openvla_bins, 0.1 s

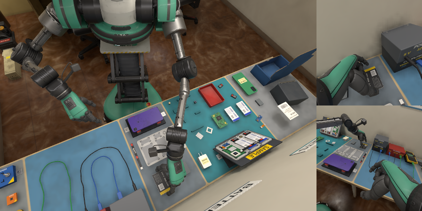R -261 31 685, 32 28 90, 44 80 -40, 45, tips 15 6 125, 15 89 126, 6 43 74, -10 40 66, -21 39 60. L 20 304 655, -41 59 69, -45 -79 41, 55, tips 15 1 124, 15 -95 125, 6 -44 74, -10 -40 66, -21 -39 59. Base. Camera 754, 6 -48 -88

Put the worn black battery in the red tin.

128 128 128 128 128 128 121 128 128 128 128 128 128 128 128 128 128 128 128 128 128 128 128 130 132 128 128 128 146 128 128 128 128 128 128 128 128 128 128 128 128 128 128 128 128 128 128
